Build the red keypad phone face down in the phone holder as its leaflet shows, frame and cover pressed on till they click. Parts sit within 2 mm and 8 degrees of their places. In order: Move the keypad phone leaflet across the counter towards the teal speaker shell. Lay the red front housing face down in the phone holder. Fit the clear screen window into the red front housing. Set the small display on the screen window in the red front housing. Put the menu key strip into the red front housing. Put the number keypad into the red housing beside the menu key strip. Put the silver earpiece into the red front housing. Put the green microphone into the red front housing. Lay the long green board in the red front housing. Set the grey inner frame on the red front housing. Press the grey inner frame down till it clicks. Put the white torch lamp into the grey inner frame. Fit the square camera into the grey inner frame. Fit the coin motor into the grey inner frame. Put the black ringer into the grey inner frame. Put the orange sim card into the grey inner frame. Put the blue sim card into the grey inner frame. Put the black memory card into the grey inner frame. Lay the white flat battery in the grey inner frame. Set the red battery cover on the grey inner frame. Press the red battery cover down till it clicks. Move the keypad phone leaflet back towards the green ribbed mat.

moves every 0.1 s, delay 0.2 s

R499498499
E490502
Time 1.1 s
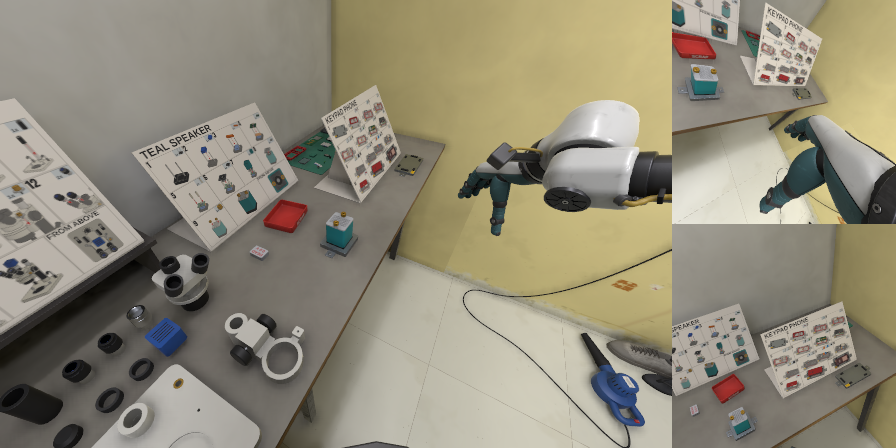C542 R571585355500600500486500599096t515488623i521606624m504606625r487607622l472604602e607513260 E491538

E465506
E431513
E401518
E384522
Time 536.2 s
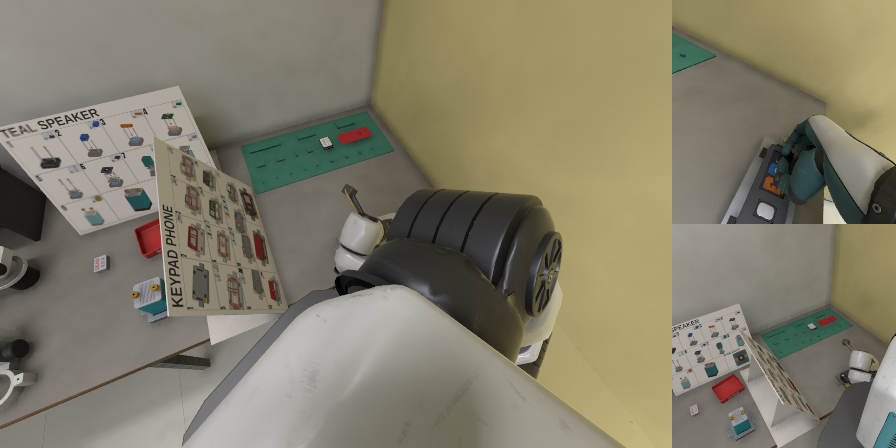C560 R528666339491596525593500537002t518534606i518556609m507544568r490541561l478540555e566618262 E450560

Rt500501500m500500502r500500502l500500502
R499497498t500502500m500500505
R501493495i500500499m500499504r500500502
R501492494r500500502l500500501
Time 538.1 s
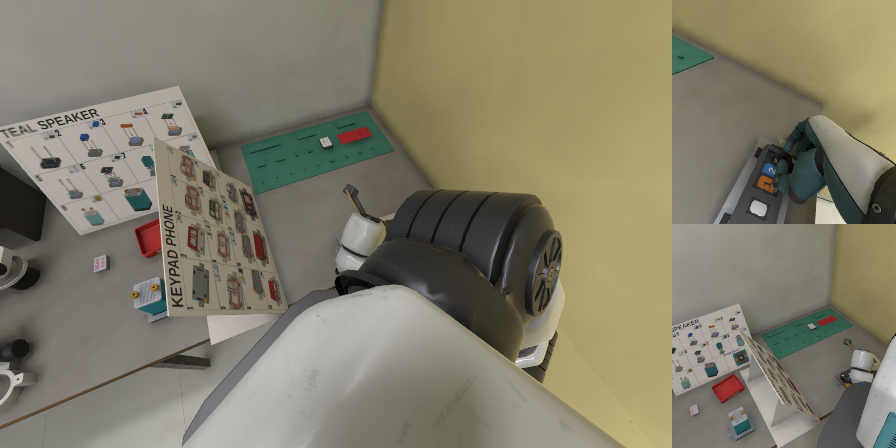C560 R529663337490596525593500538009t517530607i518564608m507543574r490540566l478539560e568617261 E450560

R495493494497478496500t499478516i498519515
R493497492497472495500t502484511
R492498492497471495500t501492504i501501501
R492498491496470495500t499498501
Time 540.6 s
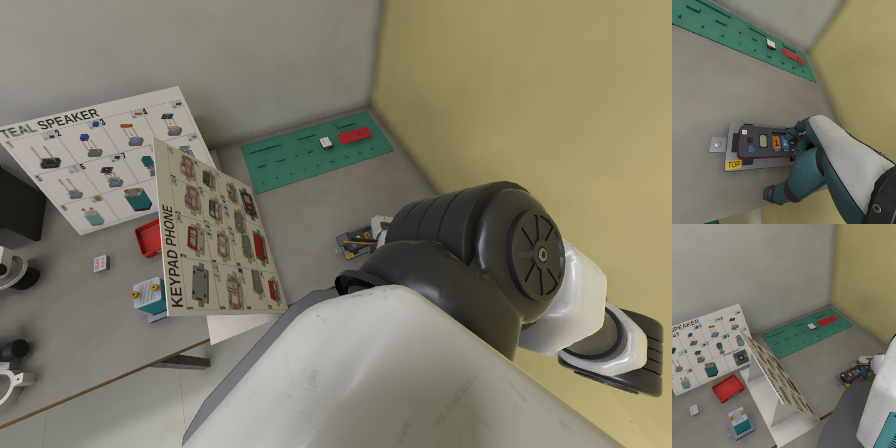C560 R522663328493600501514500599053t515500624i515593625m507543574r490540566l478539560e586598257 E450560

hold
R498499499
hold
R497499498
hold
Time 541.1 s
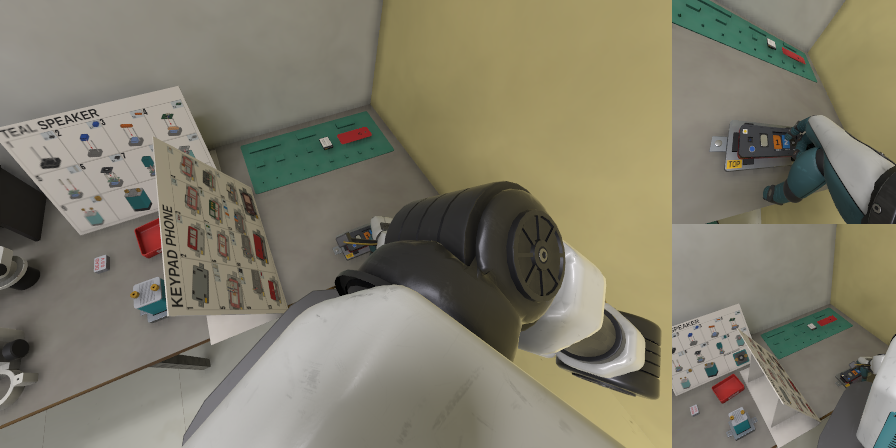C560 R522663328493600501514500599054t515500624i515594625m507543574r490540566l478539560e586599256 E450560

R499497500
R502491500
R504486499
R503489499
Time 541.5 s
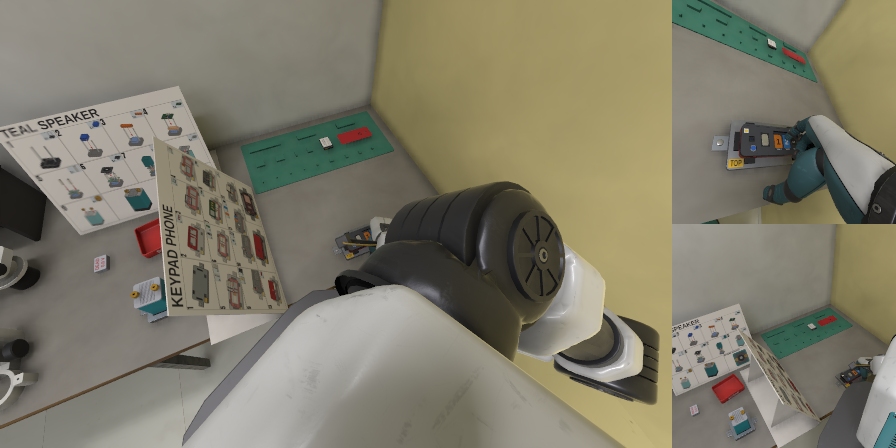C560 R522663328493600501514500599054t515500624i515594625m507543574r490540566l478539560e587597258 E450560

hold
hold
hold
hold
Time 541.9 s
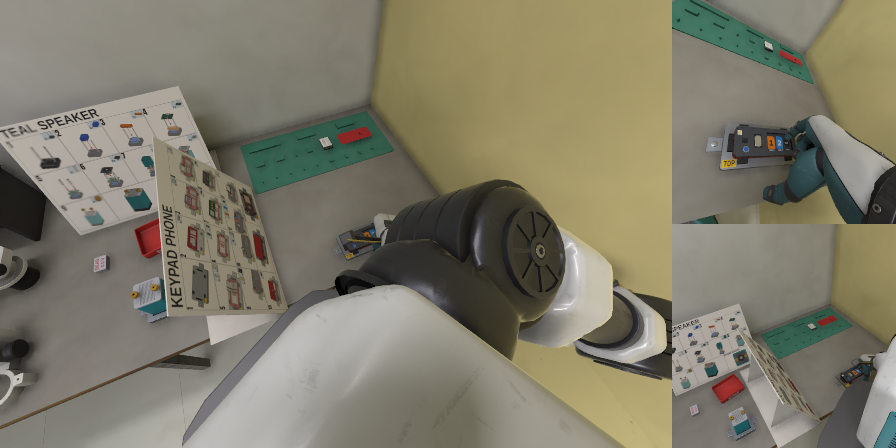C560 R523660327493600501514500599054t515500624i515594625m507543574r490540566l478539560e590594261 E450560

hold
hold
hold
R497499493
R496498487
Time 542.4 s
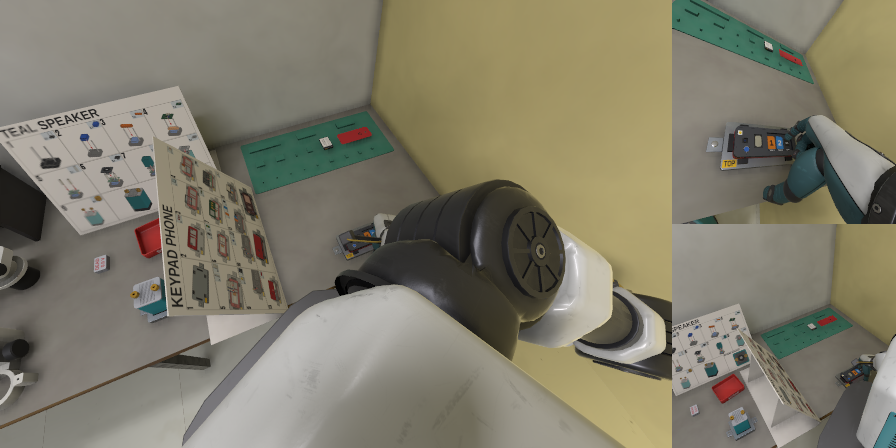C560 R523660327493600501514500599054t515500624i515594625m507543574r490540566l478539560e590594261 E450560

R496498489
hold
hold
hold
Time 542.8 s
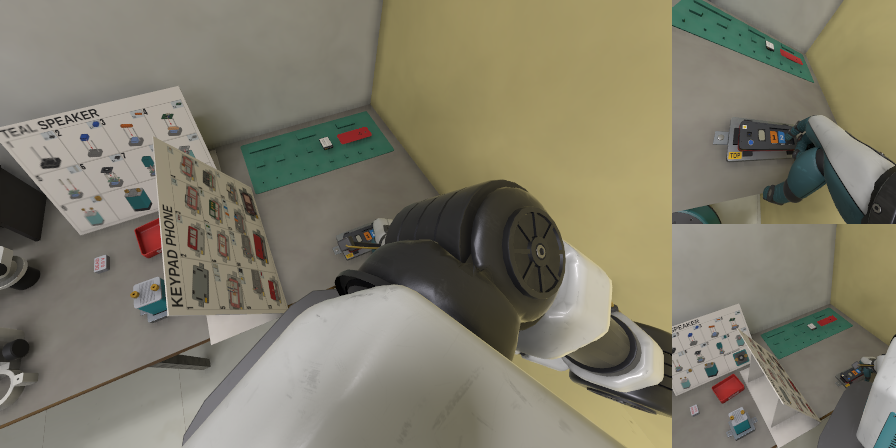C560 R523659324493600501514500599054t515500624i515594625m507543574r490540566l478539560e587596253 E450560

hold
R498499499500500499500
hold
hold
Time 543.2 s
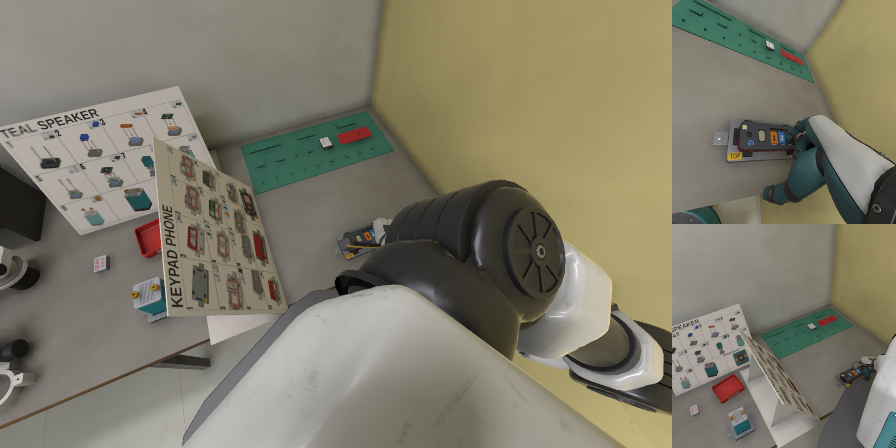C560 R523660324493600501514500599054t515500624i515594625m507543574r490540566l478539560e586596252 E450560

hold
hold
R499499500
hold
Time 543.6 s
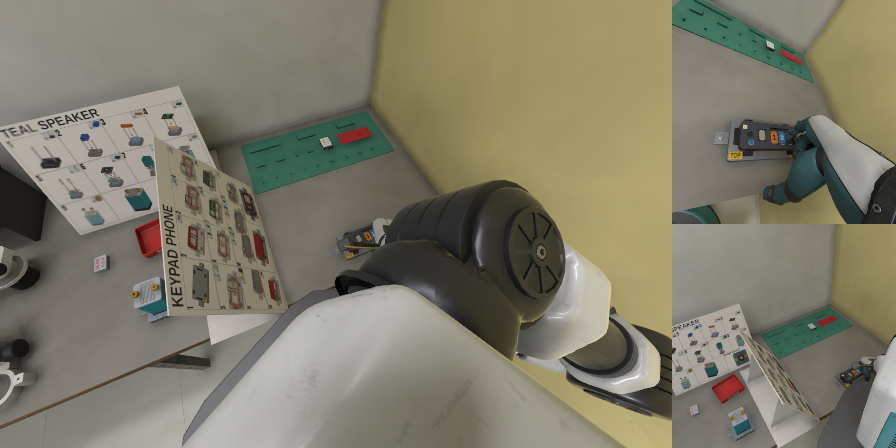C560 R523659324493600501514500599054t515500624i515594625m507543574r490540566l478539560e586597252 E450560

hold
hold
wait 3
R498504499
R498509499
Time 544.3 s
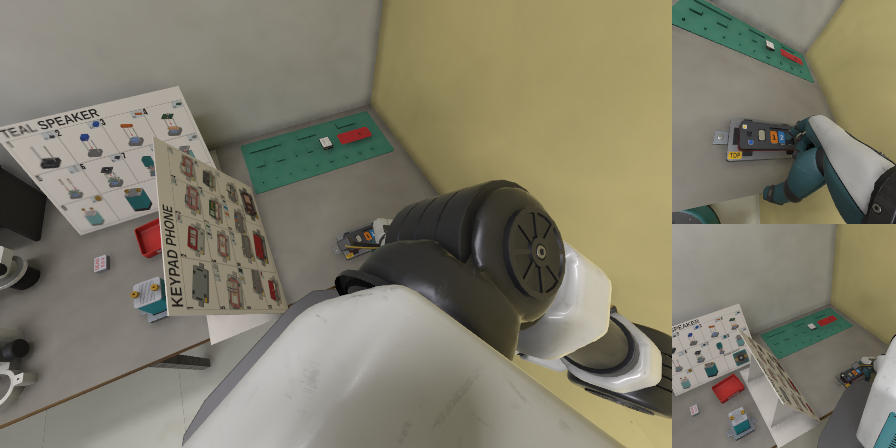C560 R523659324493600501514500599054t515500624i515594625m507543574r490540566l478539560e586596253 E450560

R498510499
R498506499
R498502500
hold
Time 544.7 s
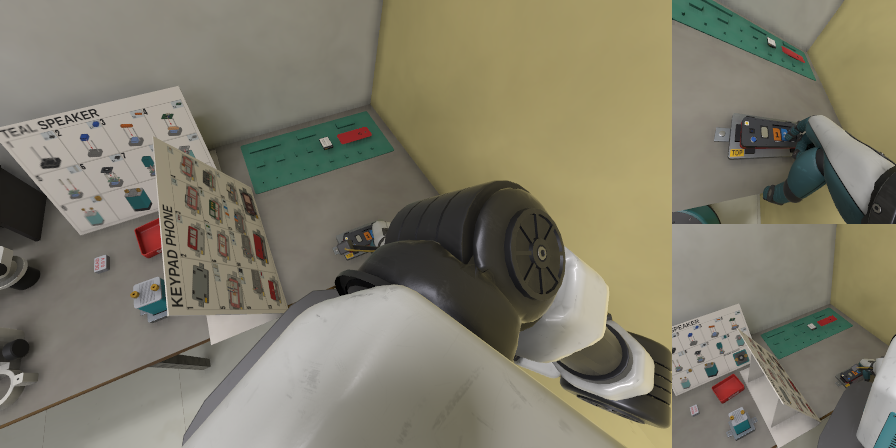C560 R523663324494600501514500599054t515500624i515594625m507543574r490540566l478539560e584598250 E450560

R499499500
R499499500
R499499500
R499499500
